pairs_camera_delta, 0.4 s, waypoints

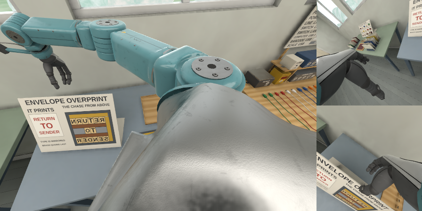R -425 -97 561, 2 90 43, -5 -43 90, 50, tips 15 15 124, 24 79 126, 6 80 126. L -468 376 88, 0 63 77, 94 27 -22, 96, tips 15 12 123, 21 -106 124, 4 -106 125. Base. Head -70 51. Camera 686, 0 -63 -77

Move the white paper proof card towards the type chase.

R: position x=+0 y=-8 z=-4 rotation rx=+0.9 ry=-0.1 rz=+0.0 grip=+1 thumb thumb_x=+0 thumb_y=+0 thumb_z=+0 index index_x=+0 index_y=+1 index_z=-1 middle middle_x=+0 middle_y=+0 middle_z=+0 | L: position x=+0 y=+0 z=-1 | base forward=+0 left=+0 turn_left=+0.0
